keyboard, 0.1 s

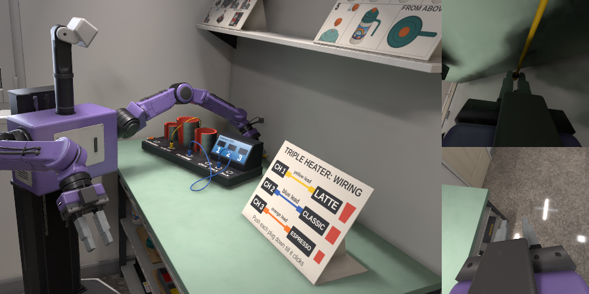R -233 497 773, 48 73 -49, -72 0 -70, 30. L 240 649 1857, 60 74 -32, 48 -2 88, 14. Base. Camera 688, 2 32 95, 100 -6 0

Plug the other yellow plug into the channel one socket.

L> d1 r19 s15 i1 q1 j2 x12
